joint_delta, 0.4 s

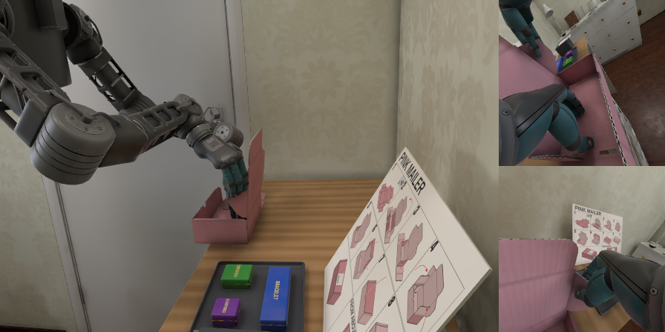R joints 44 26 -78 105 5 -105 129, 503 -91 970, 30 9 -95, 55 -83 9, 0, tips 16 38 123, 20 50 124, 2 49 124, -13 48 122. L joints 20 25 -41 83 63 -60 -62, 474 86 838, 5 -1 -100, -10 99 -1, 51, tips 15 -14 124, 21 -80 126, 4 -80 125, -12 -80 122. Torso joints 659. Base. Camera 535 -976 1283, -1 96 -28, 100 -1 -7

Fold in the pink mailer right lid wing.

R559441449437589400642500t501509497i500495498m502498499r500498499 L491498499485505512482498t500498500i501500500m500501500r500500500 T498 B500500500
